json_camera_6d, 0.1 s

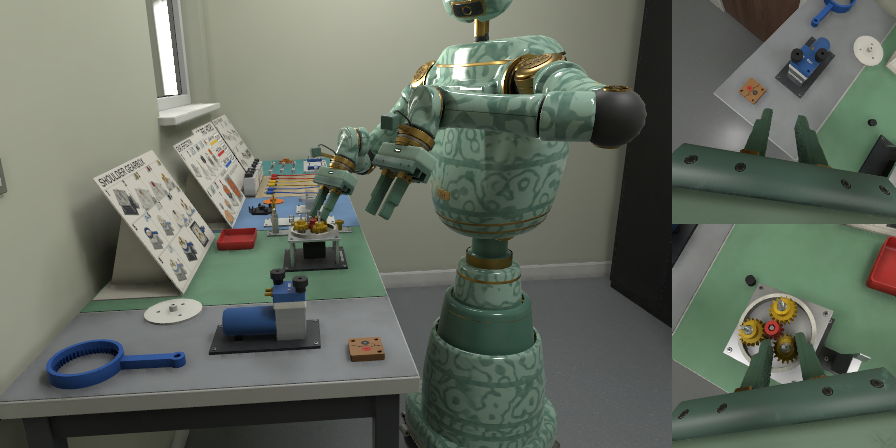R -43 -25 1296, -42 90 -13, -64 -20 74, 30. L 77 -26 912, -46 89 -6, -53 -22 82, 30. Base. Camera 1268, -3 -96 -28
{"right": {"position": [-0.043, -0.025, 1.296], "rotation": [-0.639, -0.396, -0.659, -0.642, -0.197, 0.741], "gripper": 0.030}, "left": {"position": [0.077, -0.026, 0.912], "rotation": [-0.715, -0.410, -0.566, -0.526, -0.219, 0.822], "gripper": 0.030}, "base": [0.000, 0.000, 0.000]}

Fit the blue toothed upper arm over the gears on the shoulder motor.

{"right": {"position": [-0.043, -0.036, 1.294], "rotation": [-0.640, -0.394, -0.660, -0.642, -0.197, 0.741], "gripper": 0.030}, "left": {"position": [0.077, -0.026, 0.912], "rotation": [-0.715, -0.410, -0.566, -0.526, -0.219, 0.822], "gripper": 0.030}, "base": [0.000, 0.000, 0.000]}
